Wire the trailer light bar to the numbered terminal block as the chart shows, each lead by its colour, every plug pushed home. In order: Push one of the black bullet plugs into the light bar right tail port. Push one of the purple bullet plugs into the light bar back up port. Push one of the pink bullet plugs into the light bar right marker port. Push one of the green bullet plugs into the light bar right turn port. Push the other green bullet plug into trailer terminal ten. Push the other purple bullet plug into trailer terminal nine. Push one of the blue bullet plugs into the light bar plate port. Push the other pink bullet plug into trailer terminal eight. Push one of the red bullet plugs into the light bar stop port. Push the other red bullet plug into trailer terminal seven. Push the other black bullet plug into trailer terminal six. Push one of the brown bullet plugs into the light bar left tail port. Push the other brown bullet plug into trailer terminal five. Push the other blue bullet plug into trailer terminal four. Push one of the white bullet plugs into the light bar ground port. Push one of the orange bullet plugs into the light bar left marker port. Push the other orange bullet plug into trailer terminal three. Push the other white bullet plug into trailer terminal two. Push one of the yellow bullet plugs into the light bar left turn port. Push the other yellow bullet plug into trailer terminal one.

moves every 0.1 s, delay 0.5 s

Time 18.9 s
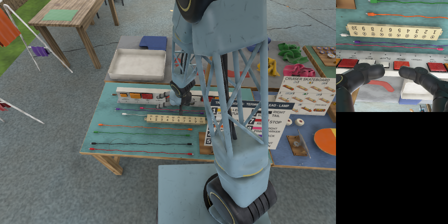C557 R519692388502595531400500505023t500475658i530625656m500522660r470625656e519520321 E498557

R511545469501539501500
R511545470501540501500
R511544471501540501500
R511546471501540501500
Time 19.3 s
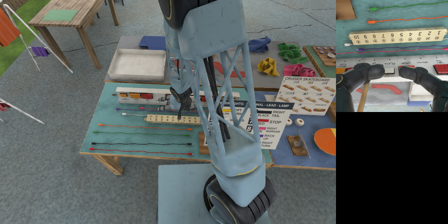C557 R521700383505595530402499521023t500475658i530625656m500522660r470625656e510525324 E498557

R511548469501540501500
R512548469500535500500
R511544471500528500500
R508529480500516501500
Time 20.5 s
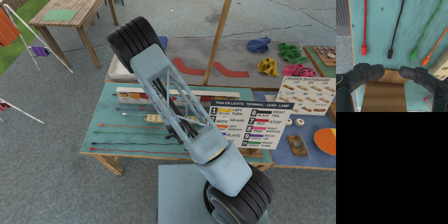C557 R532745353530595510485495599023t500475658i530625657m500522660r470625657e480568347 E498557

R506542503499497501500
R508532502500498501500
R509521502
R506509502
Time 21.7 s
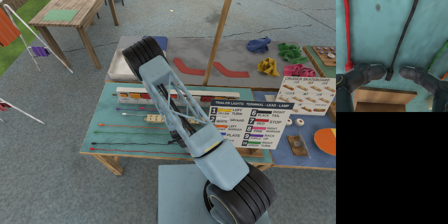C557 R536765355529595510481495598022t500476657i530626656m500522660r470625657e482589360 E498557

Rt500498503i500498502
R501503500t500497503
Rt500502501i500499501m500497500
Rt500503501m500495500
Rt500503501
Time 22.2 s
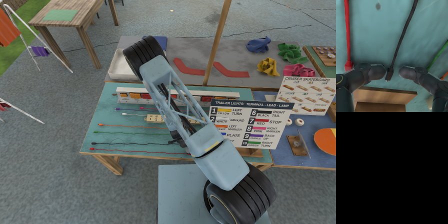C557 R537765355529595510481495598022t500477657i530625656m500522660r470625657e483589361 E498557

R501502501t500503501m500495500
Rm500495500
Rt500502501
Rt500503501m500495500
Rt500503501m500495500
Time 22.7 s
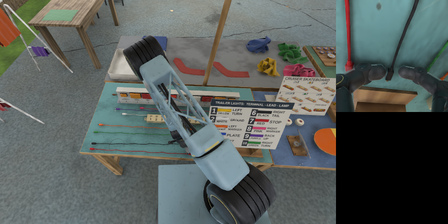C557 R537765355529595510481495598018t500478657i530626656m500520660r470625657e483589361 E498557

Rt500499501m500499500
Rt500503499i500497503m500493496r500496503
R501503501t500507497i500493506m500488493r500493506
Rt500509496i500492507m500485491r500493506
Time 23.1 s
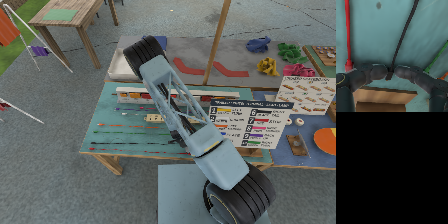C557 R537765355529595510481495598010t500481657i530626656m500514660r470625657e483589361 E498557

Ri500492507r500492506
Rt500509496m500486492r500492506
Rr500492506
Ri500492507r500492505
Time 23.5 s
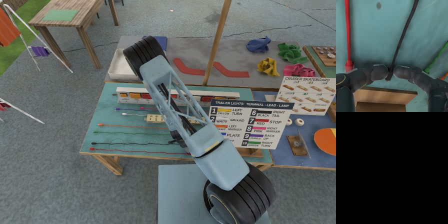C557 R537765355529595510481495598007t500481657i530626656m500512660r470623658e483589361 E498557

Rr500492505
R500498500500500500500i500491508r500492505
R501488500499501499500i500490508r500492505
R501474499498500499500t500509496i500490508m500485492r500492505
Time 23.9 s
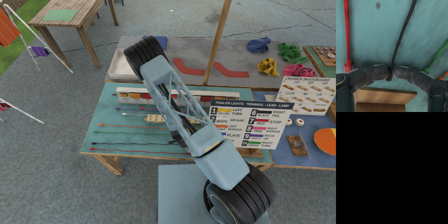C557 R537765355529595511481494598006t500482656i530624657m500511659r470614666e483589361 E498557

R500457500499496499500t500508497i500492506m500487493
R500444502500492499500t500505498i500492505m500492496r500496502
R498441514501487499500t500505498i500493504r500499500
R497445530501483499500t500506498i500494503m500490495
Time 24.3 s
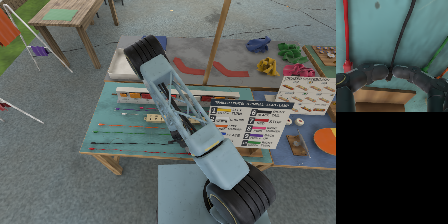C557 R537764355528595512481493598006t500482657i530620661m500511659r470605671e484589361 E498557

R498455547502479499500t500507497i500493504m500488494r500499500
R502462558502477500500t500508496i500493504m500487493r500498501
R508465561503475500500t500509495i500493503m500485491r500497501
R513464560503474500500i500496502
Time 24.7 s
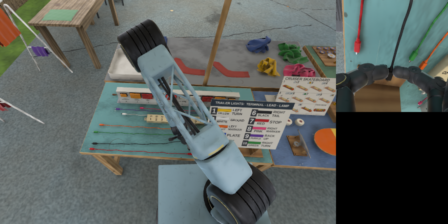C557 R537746356528595514474494596006t500482657i530608670m500511660r470598676e484573354 E498557

R517466552503475500500i500497501
R517469545503477501500i500497501
R519474539502480501500
R523480534502482501500e555484507
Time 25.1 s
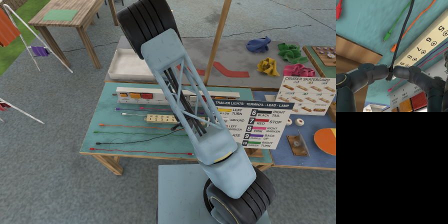C557 R536729375523595523447492584006t500482658i530600674m500511660r470597676e490554344 E498557

R527486530502483501500e552490508
R528489527502484502500e552494509
R533495523501484502500e551499511
R540503519501483502500e548506516
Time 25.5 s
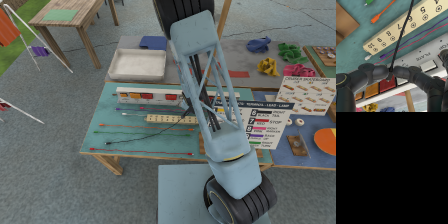C557 R542716395513594533422489561005t500482658i530595676m500511660r470595676e509542345 E498557

R545511515501482502500e543514520
R534510510501487502500e529513515
R516505504
hold
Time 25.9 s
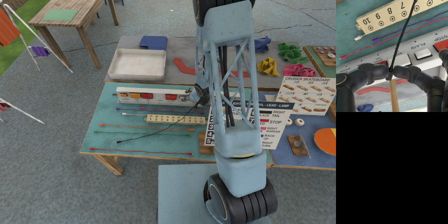C557 R552710408503593536410487541005t500482658i530595676m500511660r470595676e530537348 E498557

Rt500507496i500499500m500488493r500499500
R500500500t500505498i500499501m500492496
Rt500504498m500493496
R508514503500495501500
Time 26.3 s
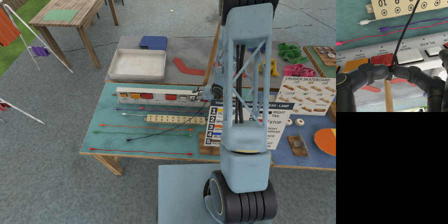C557 R566713413493593537404485522005t500482658i530595676m500511660r470595676e546540354 E498557

R519536508501486502500
R524556510501482502500m500492496r500501500e538551540
R518564508500483502500t500506497i500501499m500491495e538557539
R507565505501487502500t500507496m500488493
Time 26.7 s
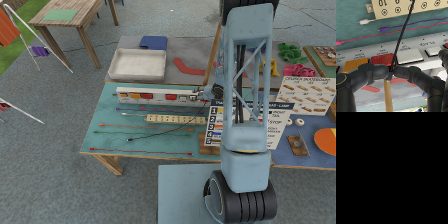C557 R566713413493593537404484522006t500482658i530594676m500511660r470594676e547540354 E498557

R501565504501492501500t500508495m500487492
R500561506501496500500t500509495m500486491
R501549509m500485491
R502533509
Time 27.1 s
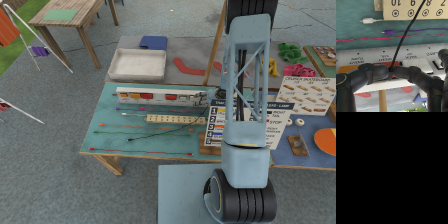C557 R572728416485592536402482504006t500482658i530594677m500511660r470594676e554552363 E498557

R500515506
R500504502
Rt500507497i500499501m500489494r500499500
Rt500504498m500493496
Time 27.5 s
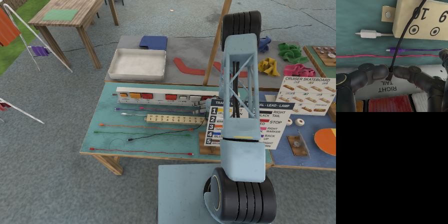C557 R573753418480592534402481494006t500482658i530595676m500511660r470595676e561575377 E498557

hold
R500500501
R500498502
R500496504
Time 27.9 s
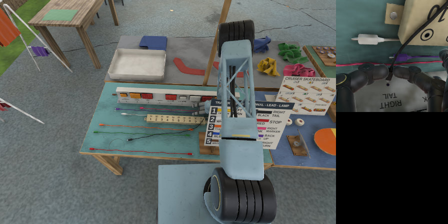C557 R573759420480592534402481494006t500482658i530595676m500511660r470595676e561584381 E498557

R500496505500499500500
R500497505
R500499505
R499501506
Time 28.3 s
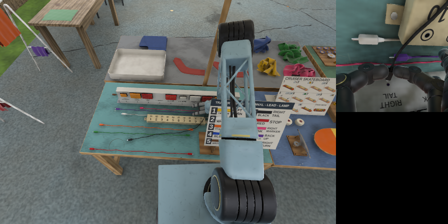C557 R573759420480592534402481494006t500482658i530594677m500512660r470594676e560584381 E498557

R499502506
R500502504
R500501502
hold
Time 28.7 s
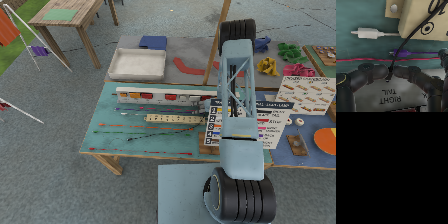C557 R573758422480592534402481493006t500482658i530594677m500512660r470594676e561583380 E498557

hold
hold
R500500501
R500499503
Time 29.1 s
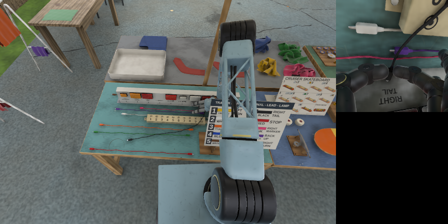C557 R573759424480592534402481493006t500482658i530594677m500512660r470594676e562584380 E498557

R500499506
R500499507
R501500508i500501499m500492496r500501500
R500500508t500505497m500490495
Rt500506497m500489494
R500502506500498500500t500507496m500487493
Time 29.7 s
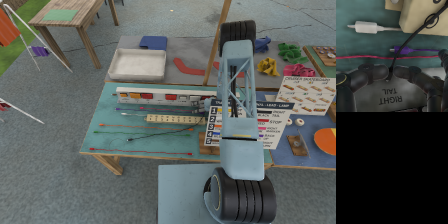C557 R573759425480592534402481493006t500482658i530594677m500512660r470594676e562584381 E498557

R500503506501497500500t500508496m500486492
R500502507t500509495m500484491
R499501507
hold
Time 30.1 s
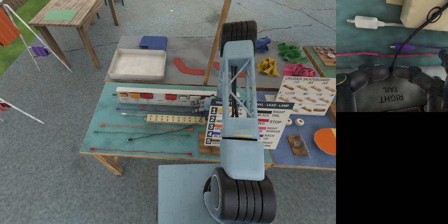C557 R573758427480592534402481493006t500482657i530594676m500512660r470595676e563584381 E498557

hold
R498500506
hold
R498500506
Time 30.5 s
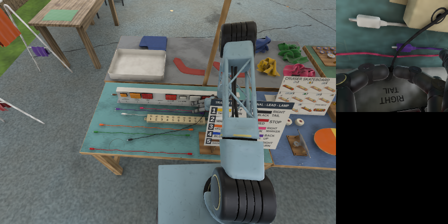C557 R573759427479592534402481491006t500483657i530595676m500512660r470595676e563585381 E498557

R498500506499500501500
hold
hold
R499500501500497500500t500508496m500487493
R499500502499494500500t500503498m500494497
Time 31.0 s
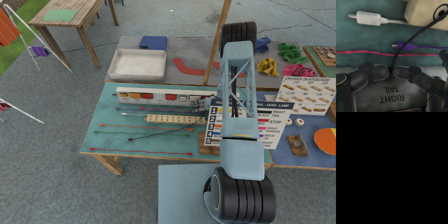C557 R574759428479591535402482490006t500482657i530595676m500512660r470595676e563585381 E498557

Rt500500499m500499500
Rt500499500m500501500
hold
Rt500499500m500501500
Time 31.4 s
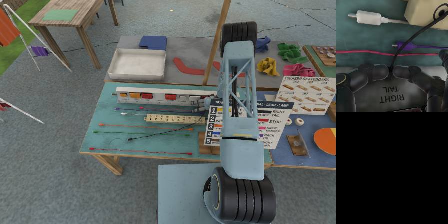C557 R573759428479591534402481490006t500482657i530595676m500512660r470595676e563585381 E498557

Rt500497500m500502500
R499500500t500493501i500507497m500507500r500507497
Rt500491500i500518490m500510499r500517491
Rt500495501i500520488m500507500r500518490
